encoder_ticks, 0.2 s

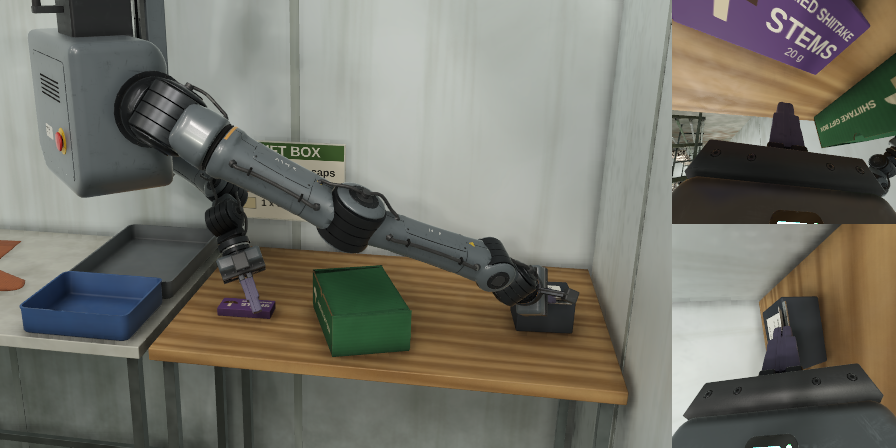R joints 52 36 -56 31 -21 21 -56, 765 -436 92, 83 32 -46, -32 -41 -86, 0. L joints 45 29 -90 116 -39 -33 32, 267 -83 51, 4 -61 -79, 92 -28 26, 0. Torso joints 516. Base. Camera -416 -1484 766, 50 80 -32, 85 -53 1
2644,2461,1416,2397,1806,2284,1406,0,2556,2383,1023,3368,1601,1667,2416,0,516,0,0,2048

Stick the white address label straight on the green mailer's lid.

2637,2486,1427,2451,1794,2249,1415,0,2555,2382,1023,3369,1601,1667,2417,0,516,0,0,2048
